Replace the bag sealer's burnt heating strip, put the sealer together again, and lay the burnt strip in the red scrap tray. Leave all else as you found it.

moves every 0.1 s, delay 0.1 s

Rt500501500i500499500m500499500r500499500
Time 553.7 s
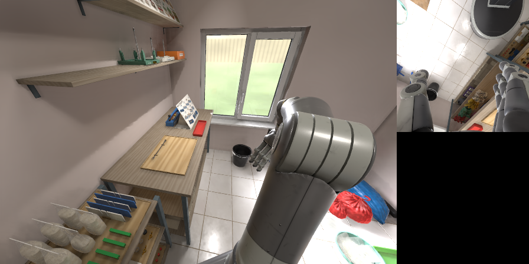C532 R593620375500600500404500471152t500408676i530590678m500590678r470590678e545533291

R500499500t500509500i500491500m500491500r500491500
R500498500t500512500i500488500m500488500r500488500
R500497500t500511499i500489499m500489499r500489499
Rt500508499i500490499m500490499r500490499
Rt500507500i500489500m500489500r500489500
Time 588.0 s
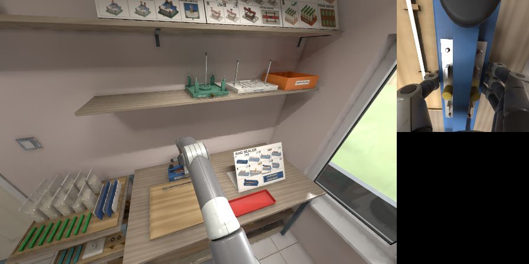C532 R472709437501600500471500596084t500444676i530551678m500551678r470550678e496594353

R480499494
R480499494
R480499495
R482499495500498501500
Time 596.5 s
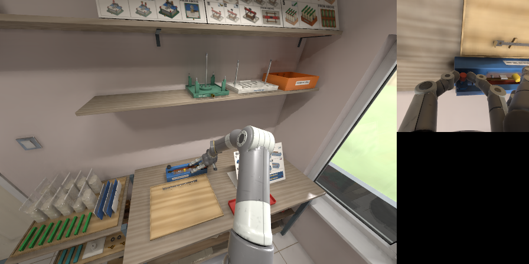C532 R514697437479593529406489467014t500481676i530625657m500518679r470623658e549569343

Rt500513494i500492506m500480491r500493505
Rt500515494i500492506m500477490r500494504
Ri500492506m500476489r500495503
Rt500515494i500492505r500499501
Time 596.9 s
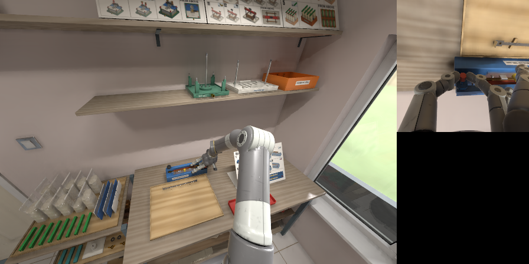C532 R514697437479593529406489467011t500482675i530615664m500517677r470610669e549569343

R501500497i500492505
R503500491i500492505r500503498
R504499487i500492505
R504499487i500492505
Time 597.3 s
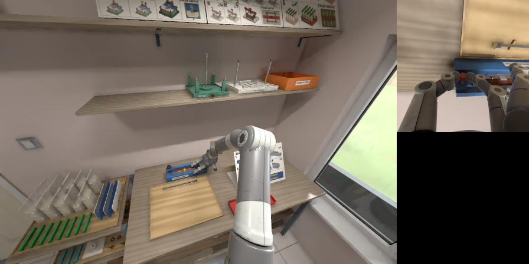C532 R515697435479593529406489467011t500482675i530606671m500516677r470607671e550568342

R504498487
R503494488
R503493491
Ri500500499
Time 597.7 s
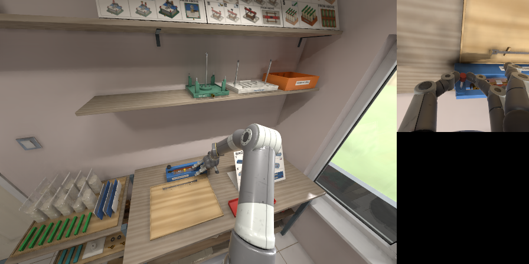C532 R516695429479593529406489467011t500482675i530598676m500516677r470605672e551564338

R500500500
hold
Ri500497501
R500491500500501500500
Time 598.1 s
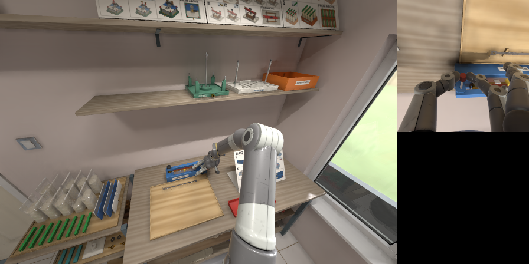C532 R517695428479593529406489467011t500482675i530598675m500516677r470605672e551564338

R502475500500504500500
R504466500500512499500
R507468500499522498500
R507477501499528498500
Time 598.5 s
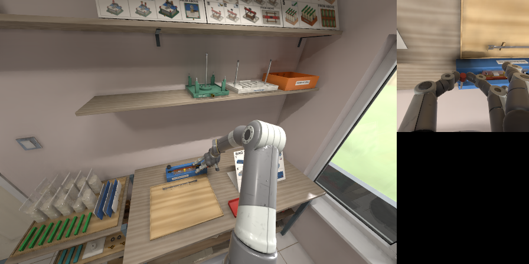C532 R518686428482593531404490475011t500482675i530595676m500516677r470605672e548558334

R508486501499530498500
R510492501499531498500
R510496502499531497500
R509498502499530497500
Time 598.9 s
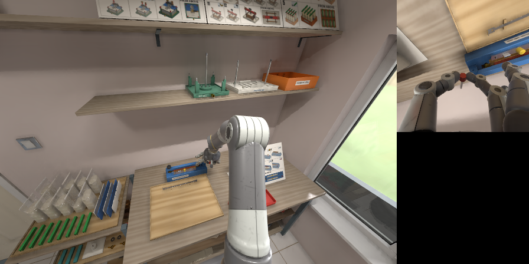C532 R523678429501594533404492526011t500482675i530595676m500516677r470605672e527551329

R509500502498530498500
R510501503498531498500
R510503503498531498500
R510506503498530498500
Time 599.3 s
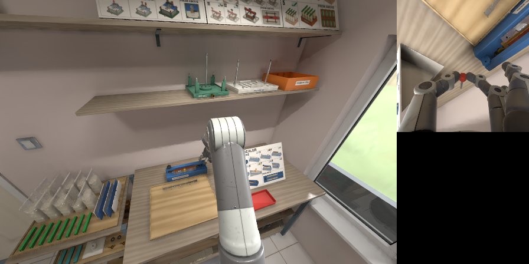C532 R527678430518595526426495567011t500482675i530595676m500516677r470605672e515555332

R510509502498530498500
R510514502498529499500
R510520503498528499500
R509526502498524499500
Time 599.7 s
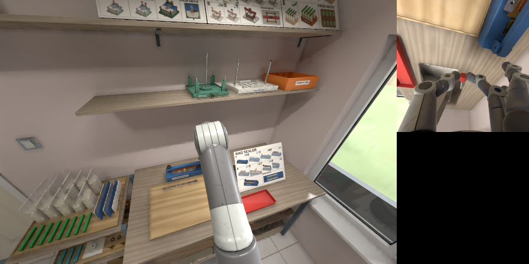C532 R531682430527595514459498591011t500482675i530595676m500516677r470605672e509562338

R506530502498517500500
R503531501499509500500
R502530500500504500500
R501529500501501500500
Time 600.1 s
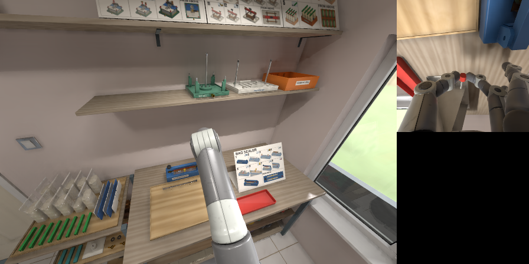C532 R534695431531595503486501599011t500482675i530595676m500516677r470605672e506574346

R500528500
R500527499
R500526500
R500520500
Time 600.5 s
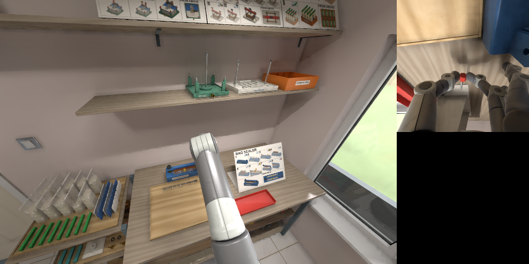C532 R535707431531595503487501599011t500482675i530595676m500516677r470605672e505582351

R500512500
R500505500
R500503500
Rt500508497m500487495r500501499
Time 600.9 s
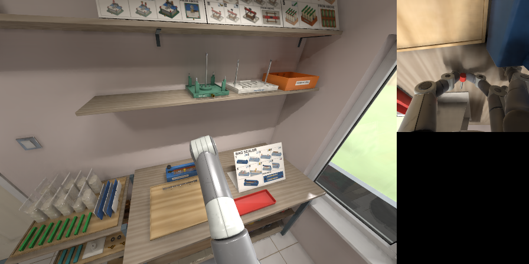C532 R535714431531595504487500599011t500482675i530595676m500516677r470605672e505585352

Rt500501500m500499500r500501500
R500501499t500498500m500501500r500501500
Rt500497500m500502500
Rt500496499m500503499
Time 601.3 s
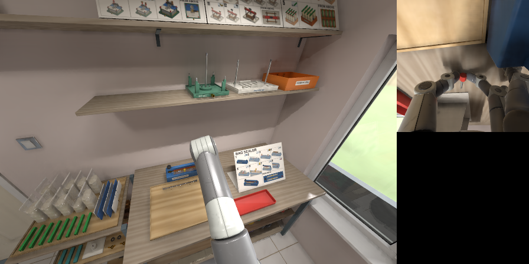C532 R535714431530595504487500599014t500481675i530595676m500518678r470605672e505585352

Rt500494500i500506497m500505500r500505497
Ri500521488r500512491
Ri500518490r500509494
Ri500522485m500502500r500512490
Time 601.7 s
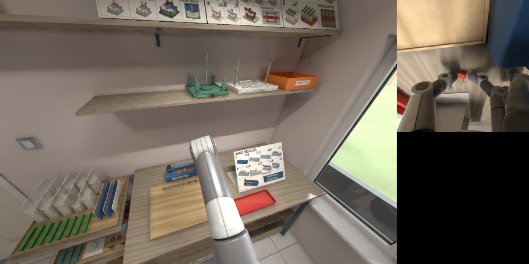C532 R534714431530595504487500599024t500476675i530602672m500523678r470609669e505585352

Ri500513490r500510492
Rr500509493
hold
hold
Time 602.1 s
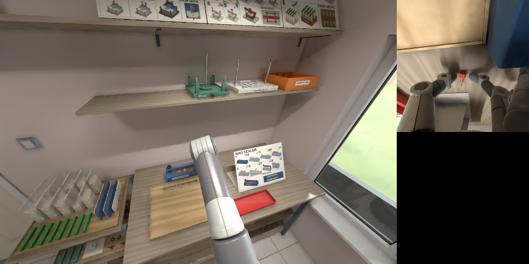C532 R535714431531595504487500599027t500474675i530623658m500524678r470623659e505586352

Ri500501499r500502498
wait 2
R500485500
R499469500
R497460501500500501500
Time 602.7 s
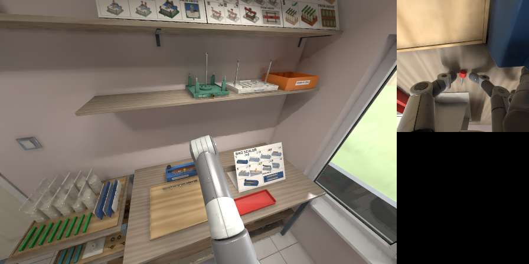C532 R535712431531595504487500599027t500474675i530624657m500524678r470623659e505584351

R493460500
R487461502499499502500
R481462503499498503500t500496500m500503500
R473466503499498504500
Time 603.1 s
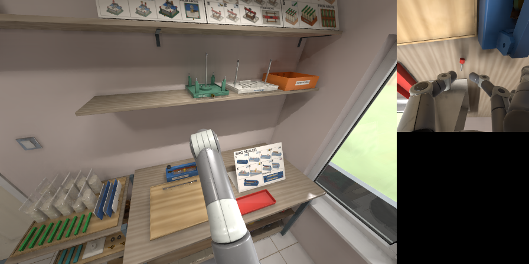C532 R531694431529596504486500599027t500474675i530625657m500524678r470623659e506574346

R466473504499498505500
R460480506498497506500
R456487506498497507500
R454494506499497507500
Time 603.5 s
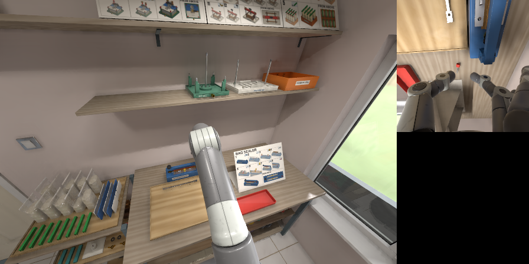C532 R516682433521598504482500598033t500470675i530625657m500527678r470623659e505569343

R452498506498496507500
R452500506498496507500
R452500506499496508500
R454501506499496508500
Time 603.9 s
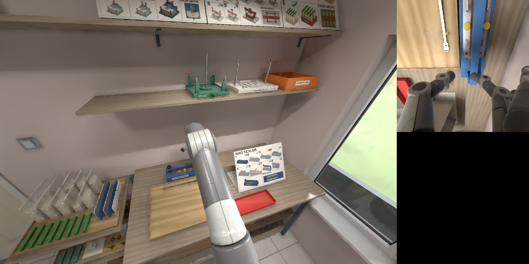C532 R495680436511599502477501597034t500470675i530625657m500527678r470623659e502573344

R458503506498497507500
R471512504499498505500
R486518502
R496512500
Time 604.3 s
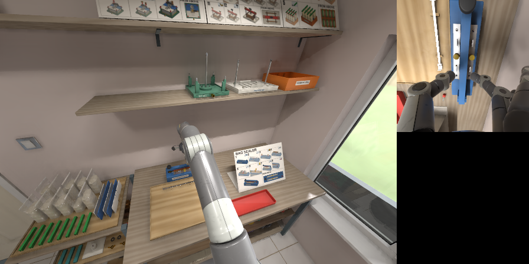C532 R477682438501600500472500596034t500470675i530625657m500527678r470623659e499580347

R500504500500500501500
hold
hold
R500499500
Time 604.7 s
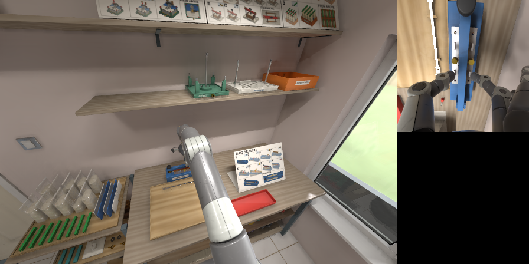C532 R476686438500600500472500596034t500470675i530625657m500527678r470623659e498582348

hold
R500499500
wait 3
R500505500
R501511500
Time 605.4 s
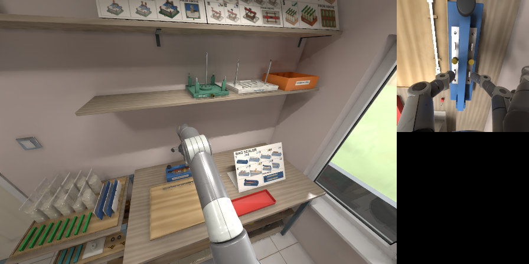C532 R476685438500600500472500596034t500470675i530625657m500527678r470623659e498582348

R501513500
R500512500
R500511500
R500510500
